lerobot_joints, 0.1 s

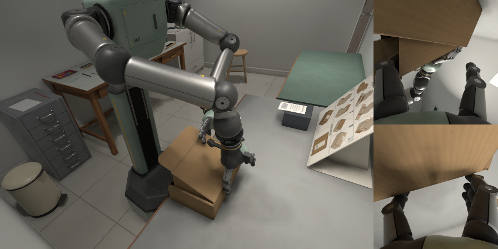R joints 82 23 -100 52 -64 8 32, 689 -186 848, 10 18 -98, 0 98 18, 114, tips 0 -66 146, 23 67 147, 0 66 147, -23 66 147. L joints 63 20 -124 92 48 -28 -17, 583 -112 903, 73 -67 -14, 65 74 -16, 126, tips 0 75 145, 23 -48 146, 0 -70 148, -23 -85 142. Torso joints 768. Base. Camera 874 -616 1388, -55 61 -58, 78 62 -9
{"right_j1.pos": 81.5, "right_j2.pos": 22.5, "right_j3.pos": -100.2, "right_j4.pos": 52.1, "right_j5.pos": -64.3, "right_j6.pos": 8.0, "right_j7.pos": 31.8, "right_grip.pos": 91, "right_thumb_x.pos": 0.0, "right_thumb_y.pos": -65.7, "right_thumb_z.pos": 145.8, "right_index_x.pos": 23.0, "right_index_y.pos": 66.6, "right_index_z.pos": 147.2, "right_middle_x.pos": 0.0, "right_middle_y.pos": 66.3, "right_middle_z.pos": 146.9, "right_ring_x.pos": -23.0, "right_ring_y.pos": 66.4, "right_ring_z.pos": 147.0, "left_j1.pos": 62.7, "left_j2.pos": 19.7, "left_j3.pos": -123.7, "left_j4.pos": 91.8, "left_j5.pos": 48.5, "left_j6.pos": -27.7, "left_j7.pos": -17.1, "left_grip.pos": 100, "left_thumb_x.pos": 0.0, "left_thumb_y.pos": 75.4, "left_thumb_z.pos": 145.1, "left_index_x.pos": 23.0, "left_index_y.pos": -48.2, "left_index_z.pos": 146.1, "left_middle_x.pos": 0.0, "left_middle_y.pos": -69.6, "left_middle_z.pos": 147.9, "left_ring_x.pos": -23.0, "left_ring_y.pos": -84.5, "left_ring_z.pos": 142.0, "t1.pos": 768.1, "forward.pos": 0.0, "left.pos": 0.0, "turn_left.pos": 0.0}

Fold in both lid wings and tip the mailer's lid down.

{"right_j1.pos": 81.5, "right_j2.pos": 22.5, "right_j3.pos": -100.2, "right_j4.pos": 52.1, "right_j5.pos": -64.3, "right_j6.pos": 7.9, "right_j7.pos": 31.8, "right_grip.pos": 92, "right_thumb_x.pos": 0.0, "right_thumb_y.pos": -66.9, "right_thumb_z.pos": 145.5, "right_index_x.pos": 23.0, "right_index_y.pos": 66.7, "right_index_z.pos": 147.2, "right_middle_x.pos": 0.0, "right_middle_y.pos": 66.5, "right_middle_z.pos": 147.0, "right_ring_x.pos": -23.0, "right_ring_y.pos": 66.0, "right_ring_z.pos": 147.0, "left_j1.pos": 60.9, "left_j2.pos": 17.7, "left_j3.pos": -124.6, "left_j4.pos": 86.8, "left_j5.pos": 54.7, "left_j6.pos": -24.7, "left_j7.pos": -23.5, "left_grip.pos": 100, "left_thumb_x.pos": 0.0, "left_thumb_y.pos": 75.3, "left_thumb_z.pos": 144.7, "left_index_x.pos": 23.0, "left_index_y.pos": -46.8, "left_index_z.pos": 146.2, "left_middle_x.pos": 0.0, "left_middle_y.pos": -68.3, "left_middle_z.pos": 148.4, "left_ring_x.pos": -23.0, "left_ring_y.pos": -83.9, "left_ring_z.pos": 142.2, "t1.pos": 768.0, "forward.pos": 0.0, "left.pos": 0.1, "turn_left.pos": 0.0}
